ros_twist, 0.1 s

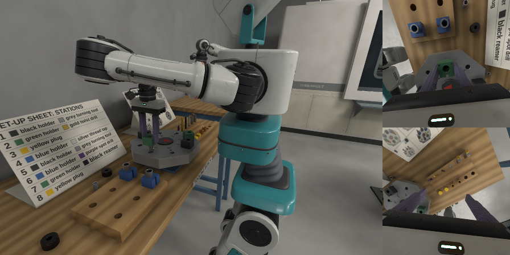R 403 -339 268, 6 5 -100, -62 -78 -8, 128. L 419 100 146, 0 0 -100, 100 2 0, 46. Base. Camera -45 691 472, 40 -85 -35, -90 -43 2

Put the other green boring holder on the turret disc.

right_twist: {linear: {x: 0.000, y: 0.000, z: 0.000}, angular: {x: 0.00, y: 0.00, z: 0.00}}
right_gripper: {position: 0.128}
left_twist: {linear: {x: 0.010, y: 0.004, z: -0.036}, angular: {x: -0.03, y: 0.03, z: 0.05}}
left_gripper: {position: 0.036}
cmd_vel: {linear: {x: 0.000, y: 0.000}, angular: {z: 0.00}}
